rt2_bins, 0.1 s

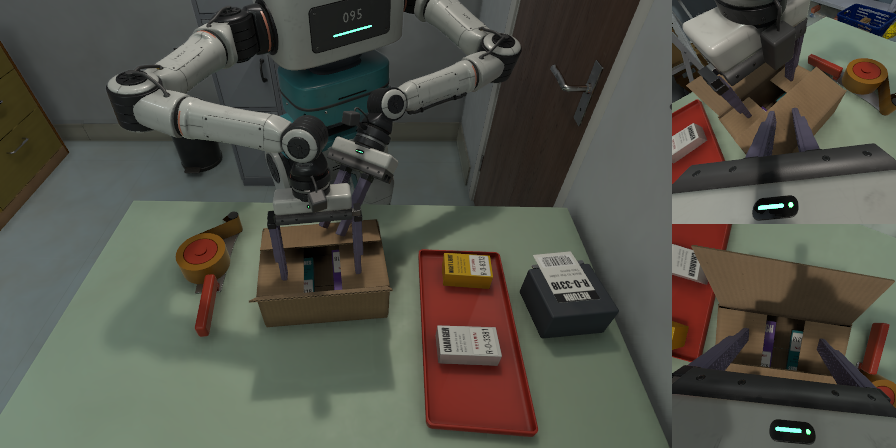R 522 -297 112, 19 -9 -98, -43 -90 -1, 128. L 459 -233 139, 32 -68 -66, -91 -42 -1, 30. Base. Camera 990 -480 736, -64 30 -71, 48 88 -6

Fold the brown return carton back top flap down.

0 128 128 128 128 128 128 0 128 128 119 128 128 128 195 128 128 128
